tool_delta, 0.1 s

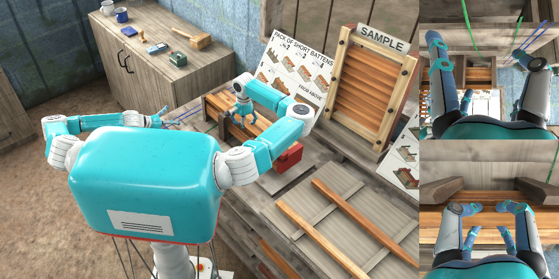R 80 1113 1190, 0 100 1, 12 -1 99, 41, tips 0 -25 121, 24 0 121, 0 29 121, -29 0 121. L -253 1160 1239, 61 64 47, -79 54 30, 100, tips 0 57 123, 90 0 114, 0 -57 123, -90 0 114. Base. Camera 2093, -4 71 70, 100 6 0

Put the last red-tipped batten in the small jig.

R501500505501500500485t500505498i493497498m503493498r506497498 L499500501500500500499t500500500i504500496m500500500r496500497 B500500500
